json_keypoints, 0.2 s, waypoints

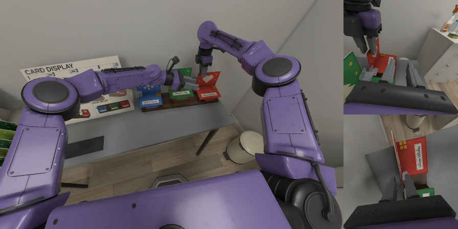R 663 -286 149, 0 -11 -99, -100 0 0, 24. L 547 -196 180, -5 -94 -33, -100 5 0, 32. Base. Camera 121 -12 575, 55 -9 -83, -16 -99 0
{"right": {"points": [663.9, -272.0, 268.2, 685.5, -285.5, 148.9, 641.3, -285.6, 149.0]}, "left": {"points": [553.5, -83.1, 219.9, 521.4, -194.6, 179.8, 573.5, -197.4, 179.6]}, "base": [0.0, 0.0, 0.000]}

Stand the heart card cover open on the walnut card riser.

{"right": {"points": [658.3, -272.7, 297.6, 698.1, -286.1, 178.3, 617.9, -286.3, 178.5]}, "left": {"points": [550.0, -81.1, 247.7, 505.8, -192.0, 207.6, 582.0, -196.0, 207.3]}}
